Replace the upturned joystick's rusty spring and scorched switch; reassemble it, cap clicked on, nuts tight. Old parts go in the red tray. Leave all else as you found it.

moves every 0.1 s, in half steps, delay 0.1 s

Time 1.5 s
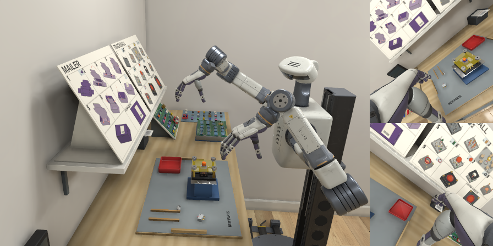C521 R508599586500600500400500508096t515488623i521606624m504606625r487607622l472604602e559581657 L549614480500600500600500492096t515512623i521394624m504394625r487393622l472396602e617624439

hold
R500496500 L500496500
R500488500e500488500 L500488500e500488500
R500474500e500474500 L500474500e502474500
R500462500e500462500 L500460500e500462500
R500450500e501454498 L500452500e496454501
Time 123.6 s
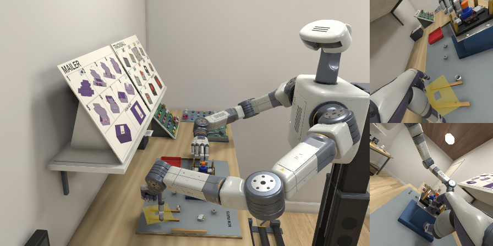C521 R523660546497581441497441419028t515525624i524568625m506569625r490540566l478539559e587626640 L479669481500600500531500405069t515511623i515398625m506456575r490460566l479461560e553611417

L507472513t500489500i500511500
L513466517t500491500i500511500
L521464526t500490500i500511500
L529464532t500490500i500511500
L531462535t500491500i500513500
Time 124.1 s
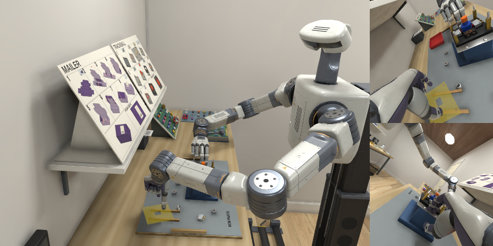C521 R523660546497581441497441419028t515525624i524568625m506569625r490540566l478539559e587626640 L482661485500600500531500405039t515492625i515421626m506456574r490460566l479461560e553608415

L533462535t500491500i500506500
L536464538t500491500i500506500e500480492
L537466540t500490500e497478495
L535466541t500498499i500506499
L535468541t500498499i500501499
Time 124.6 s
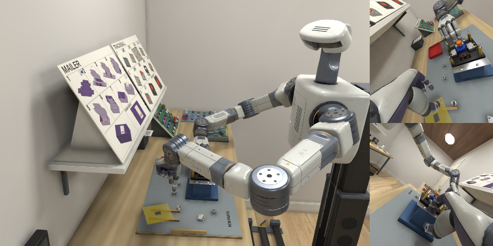C521 R523660546497581441497441419028t515525624i524568625m506569625r490540566l478539559e587626640 L492651495500600500531500405018t515478625i515433626m506457574r490460566l479461560e553604412

L537470542t500497499i500502499
L539472542t501492499i501505499m500500499r500500499l500500499
L539472542t501489498i501510498m500500497r500500497l501500497
L540474544t501490498i501509498m500500497
L538476544t499502501i498494501m500500501r500500502l500500501
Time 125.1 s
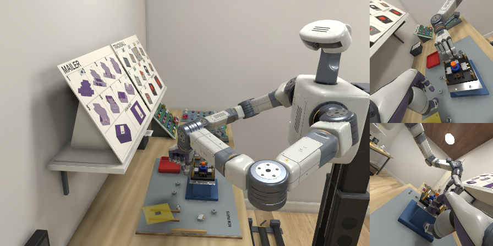C521 R523660546497581441497441419028t515525624i524568625m506569625r490540566l478539559e587626640 L503643506500600500531500405006t516469623i516441624m506457573r490460564l479461558e552601413

L540478544t499506502i498490502r500500502l500500502
L539482542i499492502r500500502
L537488542m500500501
L534494539
L529500536
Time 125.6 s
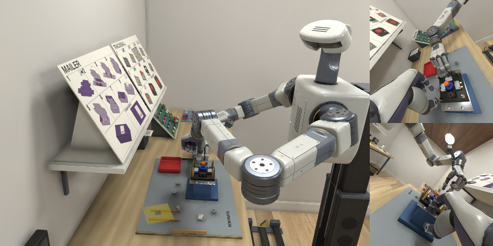C521 R523660546497581441497441419028t515525624i524568625m506569625r490540566l478539559e587626640 L513637516500600500531500405011t515471624i515435625m506456574r490460566l479461559e548599417

L524508529
L518516522
L512522514e498504507
L504522507
hold
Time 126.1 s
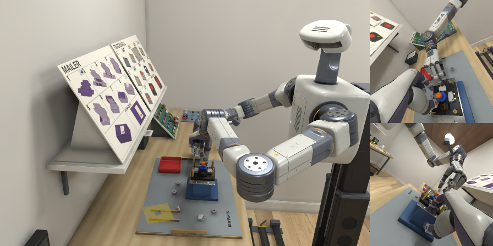C521 R523660546497581441497441419028t515525624i524568625m506569625r490540566l478539559e587626640 L521639524500600500531500405011t515472624i515435626m506456574r490460566l479461559e546601421

hold
hold
L496516501
L496528501
L496530501
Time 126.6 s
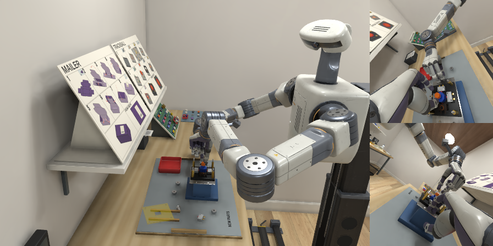C521 R523660546497581441497441419028t515525624i524568625m506569625r490540566l478539559e587626640 L521640524500600500531500405011t515472624i515435626m506456574r490460566l479461559e546601421

L494522501
L496518501
L496514501
hold
hold
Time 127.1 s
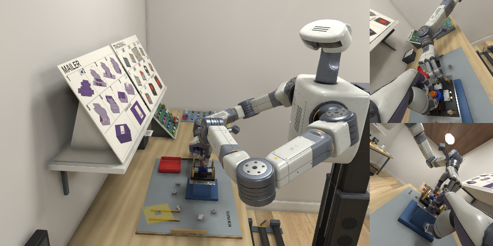C521 R523660546497581441497441419028t515525624i524568625m506569625r490540566l478539559e587626640 L521647524500600500531500405011t515472624i515435626m506456574r490460566l479461559e547604421

hold
Lt500494500i500505500
hold
Lt500495500i500506500
Lt500495500i501506500
Lt500494498i501507498
